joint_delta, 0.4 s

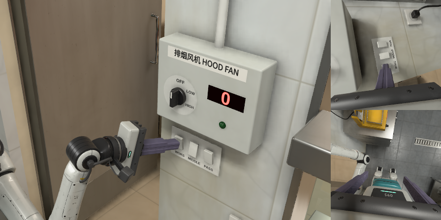R joints 159 -3 -110 62 -19 107 -117, 302 39 1338, 0 0 -100, 0 -100 0, 128. L joints 56 -3 17 114 111 87 94, 445 560 1262, 24 94 -26, -7 -25 -97, 0. Torso joints 380. Camera 953 -106 1833, -55 68 -49, 77 64 3

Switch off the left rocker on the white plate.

R500498500498500501500500 L505514521491517488495501
